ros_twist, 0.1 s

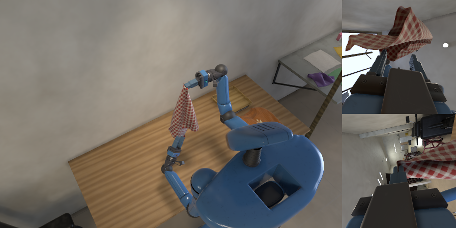R 575 -11 1592, 9 99 -9, 0 -9 -100, 2. L 531 68 1198, 31 -67 67, -23 63 74, 60. Base. Camera -385 643 2741, 56 -31 -77, -52 -85 -3

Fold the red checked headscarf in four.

right_twist: {linear: {x: 0.000, y: 0.000, z: 0.000}, angular: {x: 0.00, y: 0.00, z: 0.00}}
right_gripper: {position: 0.000}
left_twist: {linear: {x: 0.013, y: 0.014, z: 0.018}, angular: {x: 0.12, y: -0.30, z: -0.04}}
left_gripper: {position: 0.057}
cmd_vel: {linear: {x: 0.000, y: 0.000}, angular: {z: 0.00}}
